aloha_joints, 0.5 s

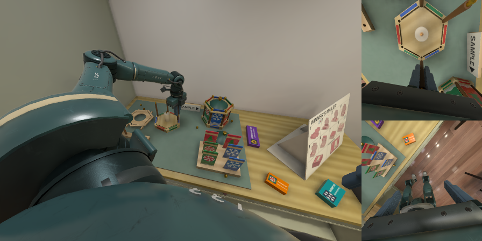R joints 120 41 -88 119 -60 97 -99, 330 -125 398, 0 0 -100, 0 -100 0, 110. L joints 102 73 -123 86 -85 68 -72, 437 483 129, 1 0 -100, 99 11 1, 11. Torso joints 482. Base. Head 48 44. Camera 84 61 594, 48 54 -69, 74 -67 0
[1.774, 1.270, -2.154, 1.506, -1.478, 1.180, -1.263, 0.10, 2.090, 0.710, -1.544, 2.083, -1.045, 1.688, -1.730, 1.00, 0.482, 0.000, 0.000, 0.000, 0.838, 0.766]

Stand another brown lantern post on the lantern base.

[1.715, 1.245, -2.161, 1.476, -1.477, 1.125, -1.267, 0.00, 2.090, 0.710, -1.543, 2.084, -1.045, 1.688, -1.730, 1.00, 0.482, 0.000, 0.000, 0.000, 0.838, 0.766]
